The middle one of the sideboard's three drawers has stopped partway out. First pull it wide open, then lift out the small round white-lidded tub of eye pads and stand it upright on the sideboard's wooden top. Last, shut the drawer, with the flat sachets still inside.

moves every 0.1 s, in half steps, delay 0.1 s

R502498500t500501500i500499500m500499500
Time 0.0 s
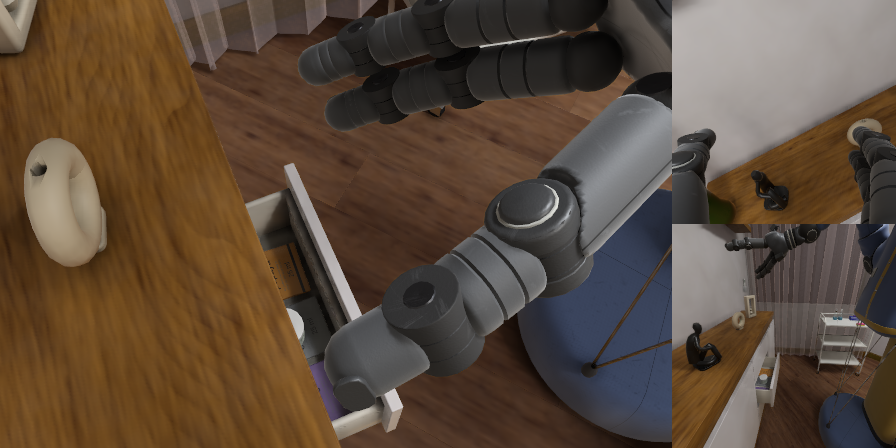C563 R502555287409536477494541591152t500408677i515590678m485590678e567434364

R503510507498502498500t500509500i500491500m500491500
R504532515493504493500t500512500i500488500m500488500
R502558527490504488500t500511499i500489499m500489499
R500578536487506484500t500508499i500490499m500490499e446534505
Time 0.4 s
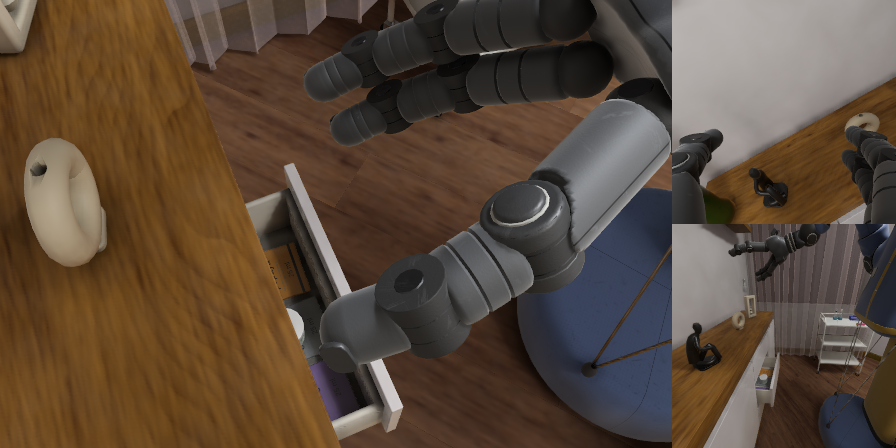C563 R502560289410538478497545589139t500418677i515579679m485579679e565435364

R499590544485508481500t500507500i500489500m500489500e440540508
R500594547483510479500t500506500i500488500m500488500e435544511
R500596547483510479500t500506500i500488500m500488500e428550516
R500596547483508479500t500507500i500488500m500488500e425552522
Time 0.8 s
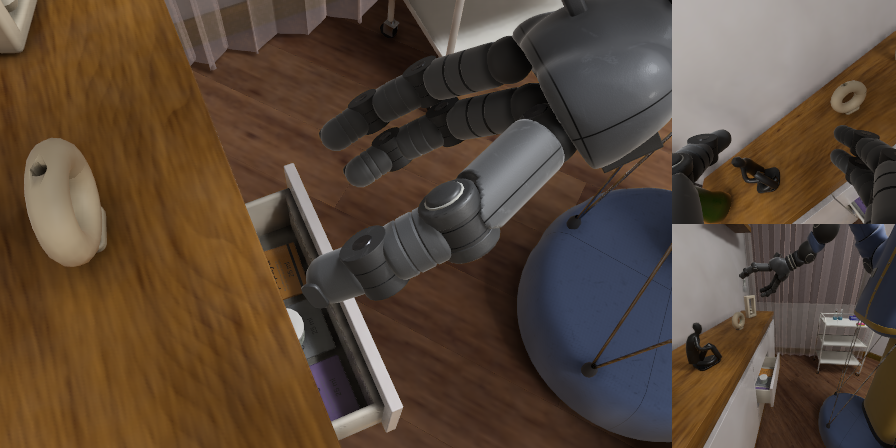C563 R501579299415548478509554584116t500427677i515566678m485566678e554443365

R500596547483508479500t500508500i500488500m500488500e422556527
R500596547483510479500t500508500i500489500m500489500e421560533
R500596547483510479500t500509500i500495500m500495500e420566541
R501596545483508479500t500509500i500496500m500496500e419568549
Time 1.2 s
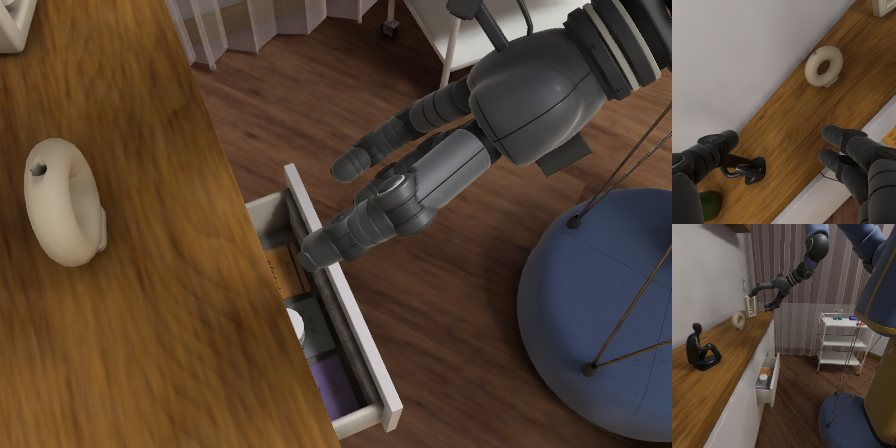C563 R501601309421557477523562575093t500437677i515552678m485552678e539454369

R500596547483508479500t500510500e415572559
R500596547483508479500t500499500i500497500m500497500e415578569
R500596547483508479500t500508499i500491499m500491499e415584581
R500596547483508479500t500502500i500499500m500499500e417588595
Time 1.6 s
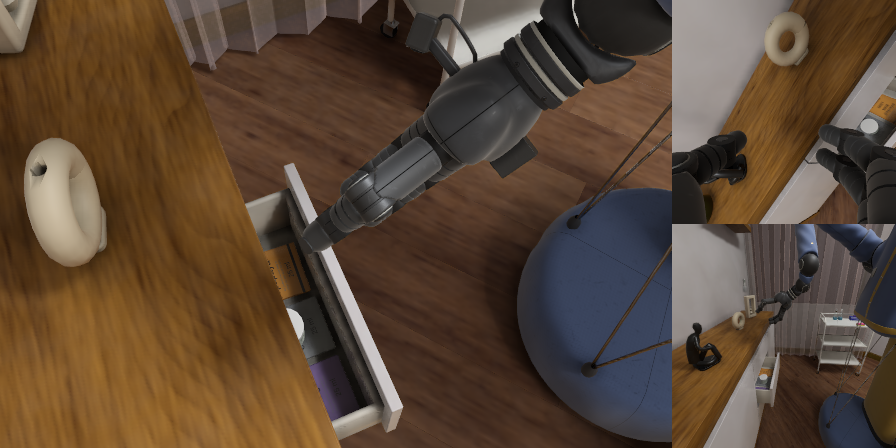C563 R501622318429565473537566565083t500444677i515549678m485549678e523469379

R500596547482510477500t500512500i500494500m500494500e421592608
R500598547482508477500t500501500i500504500m500504500e427598621
R498596548483508479500i500504500m500504500
R498596546483508479500
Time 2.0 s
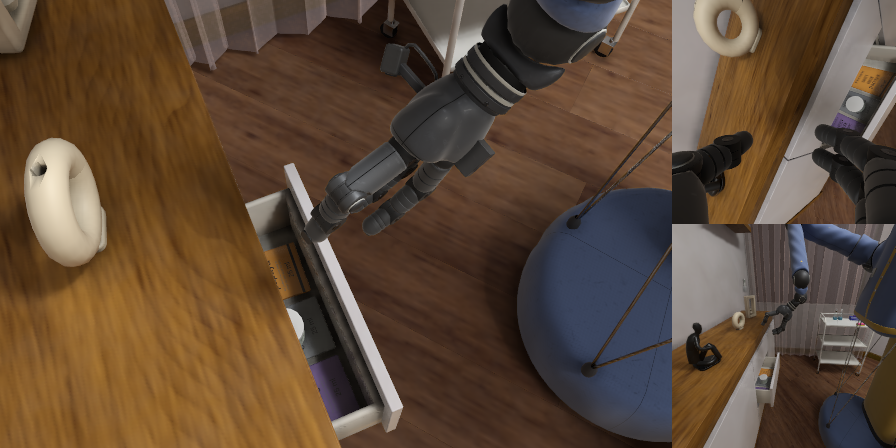C563 R500643328438572469552567553073t500451677i515546678m485546678e507487398

R498596546483508479500e454608652
R498596546481508479500e467606649
R498596548481508479500e479604647
R498594546481506479500e490604642
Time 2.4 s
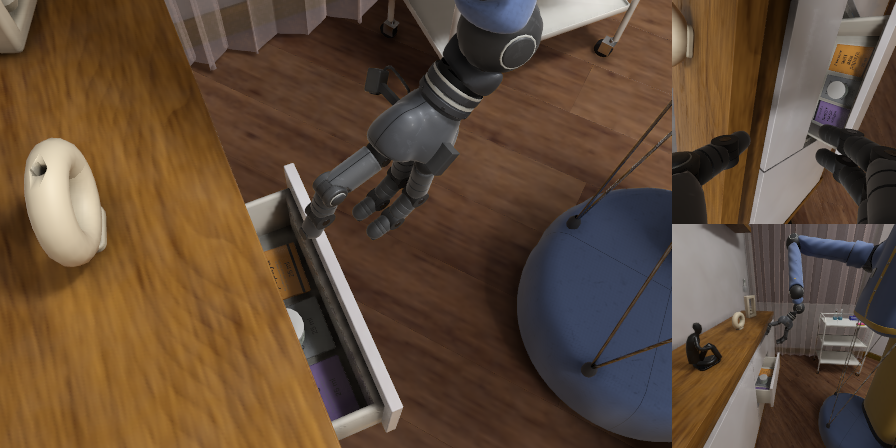C563 R500665338447577464565564541078t500449676i515549678m485549678e497509424

R498596546481506479500e500608634
R498596546481506479500e509612629
R498596546481506479500e516610620
R496596548479508480500
